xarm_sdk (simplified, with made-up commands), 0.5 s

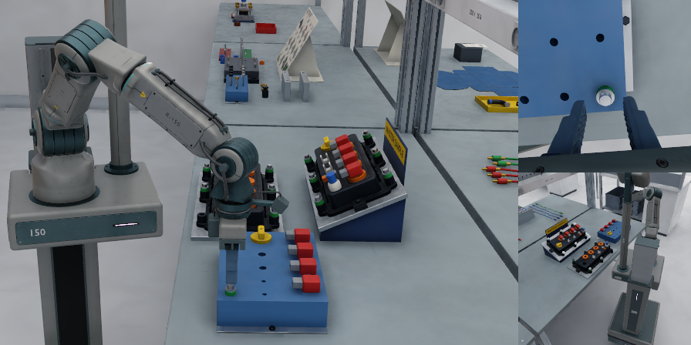R 565 285 109, 0 0 -100, 97 -25 0, 36. Base. Camera 1747 -27 780, -89 27 -36, 28 96 3
arm.set_servo_cartesian([564.6, 285.5, 108.5, -179.9, 0.3, 75.3])
arm.set_gripper_position(281)
base.move(0.0, 0.0, 0.0)

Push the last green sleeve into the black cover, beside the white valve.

arm.set_servo_cartesian([564.8, 285.2, 90.0, -180.0, 0.2, 75.2])
